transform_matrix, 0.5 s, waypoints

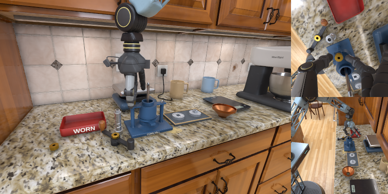R 553 517 1049, 2 0 -100, 97 -24 2, 37, tips 0 -33 177, 30 124 157, 0 28 178, -30 125 157. Camera 24 552 1234, 94 -15 -31, -16 -99 2
matrix: 0.238 0.971 0.018 0.553 0.971 -0.238 0.000 0.517 0.004 0.017 -1.000 1.049; gripper: 0.037; thumb: 0.000 -0.033 0.177; index: 0.030 0.124 0.157; middle: 0.000 0.028 0.178; ring: -0.030 0.125 0.157

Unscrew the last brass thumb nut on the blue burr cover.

matrix: 0.238 0.971 0.003 0.551 0.971 -0.238 0.002 0.517 0.003 0.003 -1.000 1.049; gripper: 0.033; thumb: 0.000 -0.029 0.176; middle: 0.000 0.026 0.178
